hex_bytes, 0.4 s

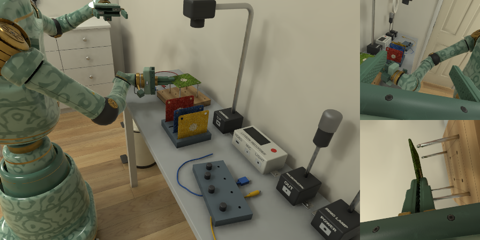R -18 456 994, 100 -1 9, 1 100 0, 3. L -284 230 1144, 44 7 -90, -89 -7 -44, 110. Base. Camera 558, 2 55 83, 100 -4 0

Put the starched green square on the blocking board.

8008808087F6800809FFF800800800800800800000800800800
